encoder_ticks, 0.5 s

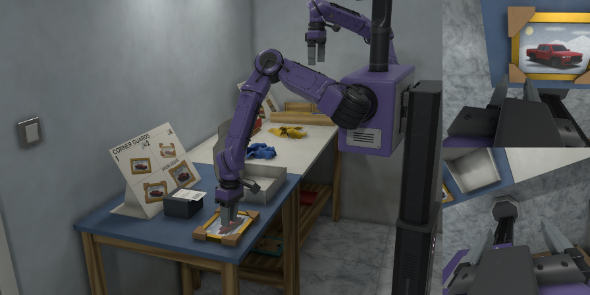R joints 152 58 71 112 8 -142 111, 354 -233 517, 0 0 -100, 0 -100 0, 94. L joints 119 -7 -37 114 -109 41 75, 395 435 87, 7 2 -100, -6 -100 -2, 32. Torso joints 827. Base. Camera -304 1522 757, 52 -80 -31, -84 -53 -5
3773,2706,2856,3318,2135,438,3310,94,3397,1970,1628,3349,808,2515,2900,32,827,0,0,2048

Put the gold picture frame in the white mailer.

3772,2707,2856,3319,2134,438,3310,94,3447,2069,1736,3369,1073,2306,2399,32,827,0,0,2048
